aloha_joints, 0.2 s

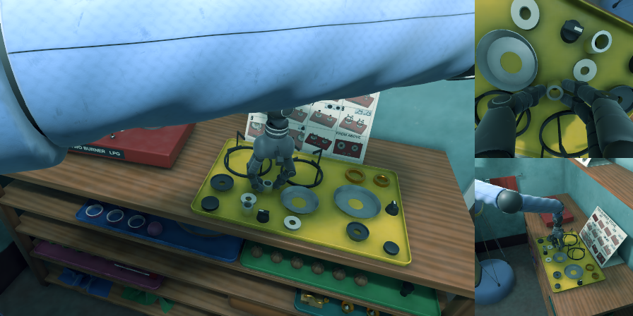R joints 97 55 -123 100 -62 -1 23, 717 -444 40, 0 0 -100, -36 93 0, 26, tips 0 -25 177, 15 23 178, -15 23 178. Torso joints 753. Base. Camera 13 -562 677, 75 24 -61, 33 -94 5
[1.697, 0.957, -2.154, 1.749, -1.087, -0.014, 0.398, 0.17, 0.000, -0.025, 0.177, 0.015, 0.023, 0.178, -0.015, 0.023, 0.178, 0.753, 0.000, 0.000, 0.000]

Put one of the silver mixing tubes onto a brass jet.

[1.697, 0.957, -2.154, 1.749, -1.087, -0.014, 0.398, 0.05, 0.000, -0.022, 0.176, 0.015, 0.018, 0.178, -0.015, 0.020, 0.178, 0.753, 0.000, 0.000, 0.000]
